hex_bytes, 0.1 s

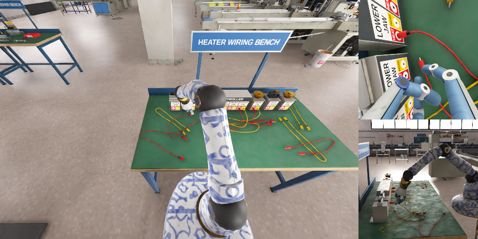R 89 631 650, 33 88 34, -60 47 -65, 26, tips 0 29 102, 15 8 146, -15 9 146. Base. Head 0 49. Camera 711, 0 75 66, 100 0 0

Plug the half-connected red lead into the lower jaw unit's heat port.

79986D7FC80A8768E3D29800800800800800800800800800800800800800800
